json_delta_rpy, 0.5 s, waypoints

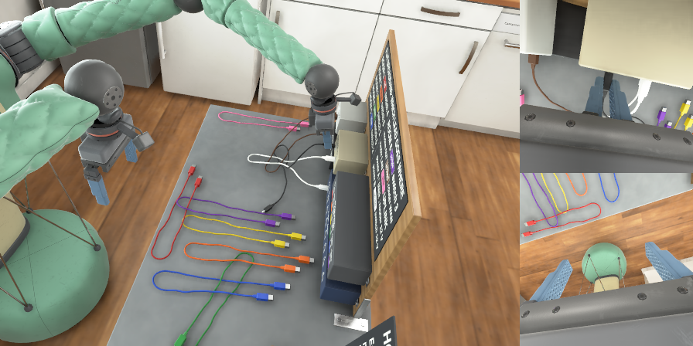R 619 -169 309, 0 0 -100, 0 -100 0, 110. L 1027 268 139, 28 2 -96, 6 -100 0, 11. Camera 968 -636 902, -10 68 -72, 97 23 8

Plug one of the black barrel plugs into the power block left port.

{"right": {"position": {"x": -0.3, "y": 0.1, "z": 0.0}, "rotation": {"roll": 0.1, "pitch": 0.0, "yaw": 0.0}}, "left": {"position": {"x": 10.0, "y": 0.7, "z": 0.0}, "rotation": {"roll": -0.1, "pitch": -0.4, "yaw": -0.1}, "grip": 0.00}}
